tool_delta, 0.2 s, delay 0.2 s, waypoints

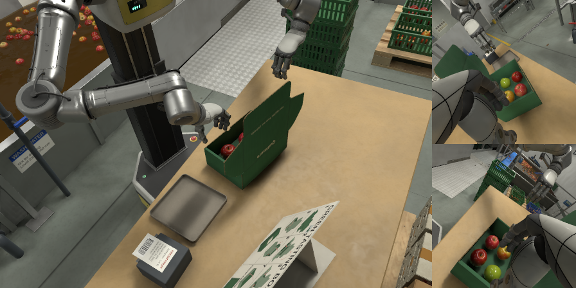R -91 780 739, 2 100 2, 62 -3 79, 56, tips 13 14 134, 25 86 135, 6 87 135, -11 89 132. L 174 773 1020, -2 100 -3, 61 4 79, 43, tips 14 -21 134, 25 -81 136, 6 -80 135, -12 -81 131. Base. Camera 1812, -7 75 66, 100 10 0

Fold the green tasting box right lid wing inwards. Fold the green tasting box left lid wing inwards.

R460428466504500465486t501508500i499493500m500494500r500493500 L462497481495501534501t500500500i500500500m500500500r500500500 B501500500
